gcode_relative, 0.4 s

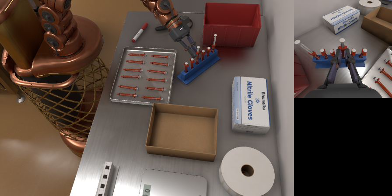R 678 -85 99, 66 -56 -50, -65 -76 0, 9. Camera 690 -856 932, -17 53 -83, 98 17 -9

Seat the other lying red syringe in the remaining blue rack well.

G91 G1 X0.1 Y0.9 Z-10.7 A0.0 B0.0 C0.0 S6.9
